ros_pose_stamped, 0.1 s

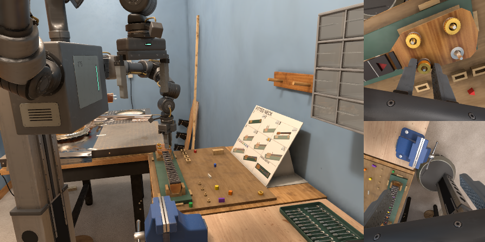R 381 -280 1342, 0 0 -100, -70 -72 0, 110. L 356 368 982, 0 0 -100, 36 93 0, 26. Base. Camera 502 -921 1417, -5 97 -23, 100 4 -4
right_pose: {position: {x: 0.3812, y: -0.2796, z: 1.3423}, orientation: {x: 0.926, y: -0.377, z: -0.001, w: 0.000}}
right_gripper: {position: 0.1100}
left_pose: {position: {x: 0.3565, y: 0.3677, z: 0.9817}, orientation: {x: -0.184, y: -0.983, z: 0.000, w: 0.001}}
left_gripper: {position: 0.0255}
base: {forward: 0.0000, left: 0.0000, turn_left: 0.000}

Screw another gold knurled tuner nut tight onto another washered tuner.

right_pose: {position: {x: 0.3812, y: -0.2798, z: 1.3423}, orientation: {x: 0.926, y: -0.377, z: -0.001, w: 0.000}}
left_pose: {position: {x: 0.3571, y: 0.3669, z: 0.9816}, orientation: {x: -0.036, y: -0.999, z: 0.001, w: 0.001}}
base: {forward: 0.0001, left: 0.0000, turn_left: 0.000}
